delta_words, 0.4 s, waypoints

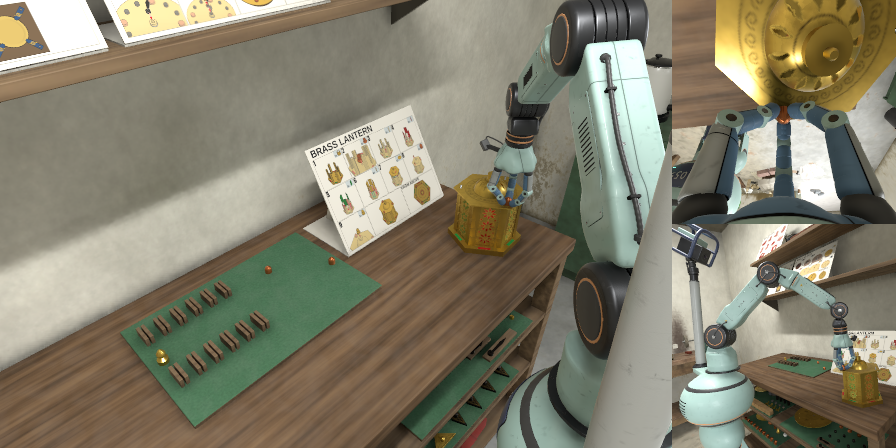R 394 622 970, 1 100 0, 99 -1 10, 11, tips 0 -14 146, 12 7 146, -12 7 146. Base. Camera 1587, -3 57 82, 100 5 0

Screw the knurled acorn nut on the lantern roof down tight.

R up 1 tipaway 1 cw 53 close 11t500515492i481489488m519488487 B500500500
